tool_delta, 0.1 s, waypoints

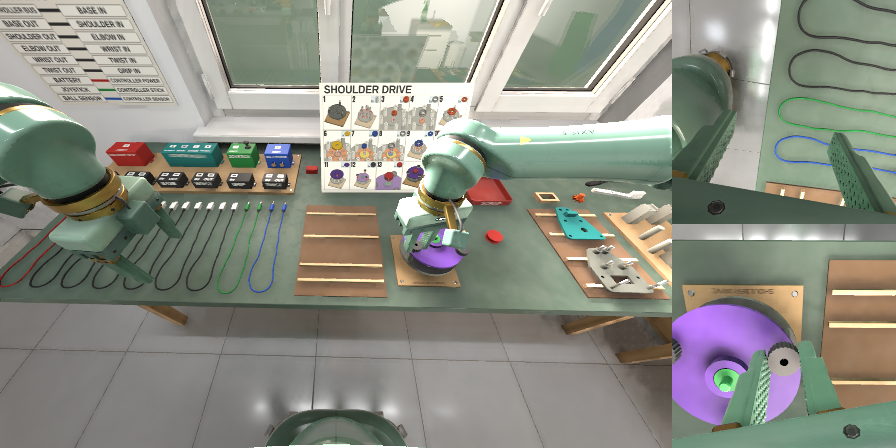R 166 385 258, 1 100 -1, -98 1 -21, 25. L -298 324 199, 0 100 0, 9 0 100, 77. Base. Head 0 51. Camera 496, 0 78 63, 100 0 0

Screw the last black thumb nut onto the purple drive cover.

R499500502500500500475 L499501500500500500500 B500501500
